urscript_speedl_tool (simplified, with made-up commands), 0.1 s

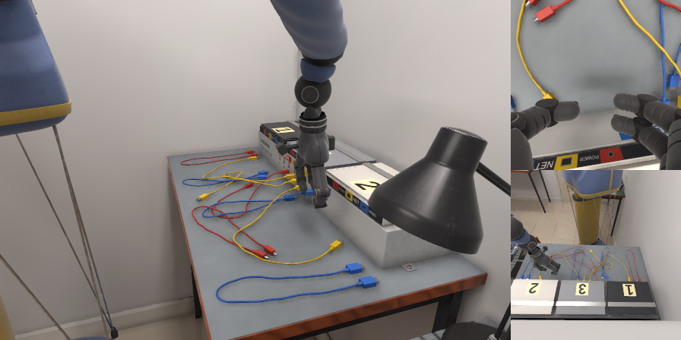R 137 370 765, 6 99 10, -13 -9 99, 39, tips 0 -31 158, 15 31 160, -15 30 160. Camera 464, 0 36 93, 100 1 0

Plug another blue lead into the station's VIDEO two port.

speedl(in_tool([-0.054, -0.247, -0.016, 0.05, 0.01, 0.26]), a=5)
rq_move(188)
set_thumb([0.000, 0.000, 0.000])
set_index([0.000, 0.000, 0.000])
set_middle([0.000, 0.000, 0.000])
